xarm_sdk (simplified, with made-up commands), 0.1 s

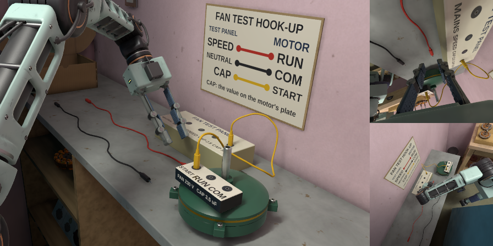R 555 -130 86, -34 -54 -77, 73 -67 15, 36. Base. Camera -208 -305 429, 91 18 -38, 21 -98 5
arm.set_servo_cartesian([555.0, -130.1, 85.6, 169.3, 38.5, 41.0])
arm.set_gripper_position(220)
base.move(0.0, 0.0, 0.0)

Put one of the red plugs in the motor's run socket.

arm.set_servo_cartesian([558.8, -131.7, 77.6, 175.2, 43.0, 50.3])
base.move(-0.1, 0.0, 0.0)
